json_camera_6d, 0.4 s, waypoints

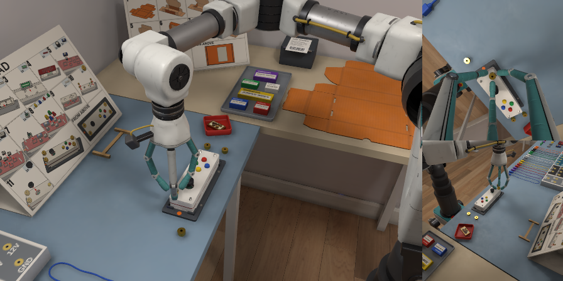R -81 106 853, -1 79 62, -11 -61 78, 25, tips 0 -19 200, 16 9 200, -16 9 199. Base. Camera 1470, 1 -78 -62
{"arm": {"position": [-0.081, 0.106, 0.853], "rotation": [-0.993, 0.065, -0.095, -0.115, -0.615, 0.780], "gripper": 0.025, "thumb": [0.000, -0.019, 0.200], "index": [0.016, 0.009, 0.200], "middle": [-0.016, 0.009, 0.199]}, "base": [0.000, 0.000, 0.000]}

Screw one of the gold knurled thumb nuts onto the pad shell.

{"arm": {"position": [-0.081, 0.107, 0.854], "rotation": [-0.257, 0.597, -0.760, -0.966, -0.160, 0.202], "gripper": 0.024, "thumb": [0.000, -0.019, 0.200], "index": [0.016, 0.009, 0.200], "middle": [-0.016, 0.009, 0.199]}, "base": [0.001, 0.000, 0.000]}
